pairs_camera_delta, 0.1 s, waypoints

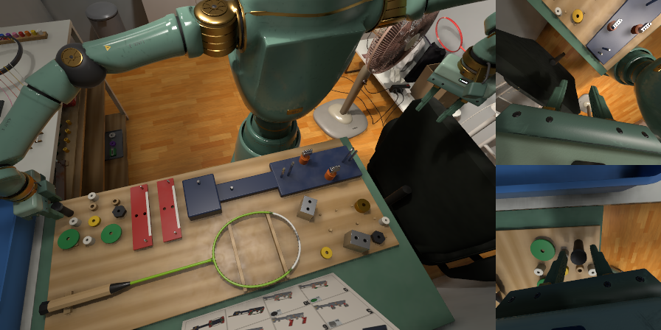R -538 119 674, -4 49 87, -44 -79 43, 44. L 449 -132 585, -2 49 87, -72 -61 32, 42. Base. Camera 733, 3 -49 -87

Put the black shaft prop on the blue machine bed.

R: position x=+0 y=+0 z=+0 rotation rx=+0.2 ry=+0.4 rz=-0.3 | L: position x=+0 y=+0 z=+0 rotation rx=+0.0 ry=-0.3 rz=+0.1 | base forward=+0 left=+0 turn_left=+0.0
